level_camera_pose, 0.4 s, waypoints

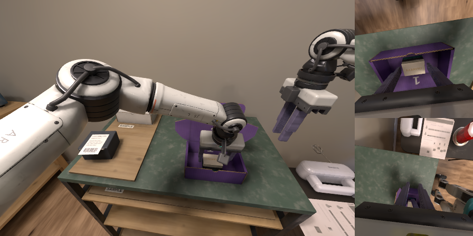R 343 293 333, 0 100 0, -12 0 -99, 30. L 142 438 342, 3 97 26, -99 0 12, 89. Base. Camera 1373, 0 57 82, 100 0 0
R586573333500600500488500401030 L536610335503597526401500512089 B500500500

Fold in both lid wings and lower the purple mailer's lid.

L534597335
